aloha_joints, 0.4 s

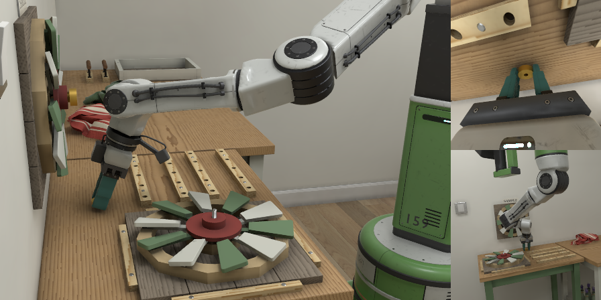R joints 0 61 85 61 -52 -62 -29, 839 -387 18, 29 -22 -93, 61 80 0, 31. Torso joints 486. Base. Camera 1448 435 483, -73 -60 -33, -64 77 2
[0.007, 1.062, 1.478, 1.073, -0.899, -1.077, -0.504, 0.33, 0.486, 0.000, 0.000, 0.000]

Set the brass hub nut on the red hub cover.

[-0.009, 1.074, 1.476, 1.110, -0.901, -1.102, -0.516, 0.10, 0.486, 0.000, 0.000, 0.000]
